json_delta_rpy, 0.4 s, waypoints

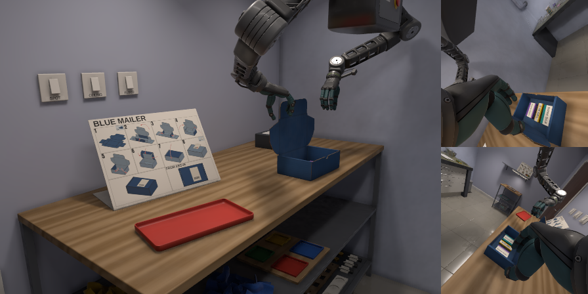R 171 -220 1020, -10 12 -99, -5 99 13, 42, tips 15 18 124, 21 75 126, 4 75 125, -12 76 122. L 224 140 1025, 3 -35 -93, 69 69 -24, 47, tips 15 -16 124, 21 -78 125, 4 -78 125, -12 -78 122. Base. Camera -392 1246 1194, 62 -75 -23, -77 -63 -2

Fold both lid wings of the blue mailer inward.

{"right": {"position": {"x": 0.8, "y": 26.8, "z": 1.4}, "rotation": {"roll": 6.0, "pitch": -6.9, "yaw": 14.3}, "grip": 0.50, "thumb": {"thumb_x": 0.0, "thumb_y": -2.9, "thumb_z": 0.0}, "index": {"index_x": 0.0, "index_y": 2.9, "index_z": 0.0}, "middle": {"middle_x": 0.0, "middle_y": 2.9, "middle_z": 0.0}, "ring": {"ring_x": 0.0, "ring_y": 2.9, "ring_z": 0.0}}, "left": {"position": {"x": 0.2, "y": 0.7, "z": 0.4}, "rotation": {"roll": 0.1, "pitch": 0.0, "yaw": 0.1}, "thumb": {"thumb_x": 0.1, "thumb_y": 0.2, "thumb_z": 0.0}, "index": {"index_x": 0.0, "index_y": -0.2, "index_z": 0.0}, "ring": {"ring_x": 0.0, "ring_y": -0.2, "ring_z": 0.0}}, "base": {"forward": 0.0, "left": 0.2, "turn_left": 0.0}}
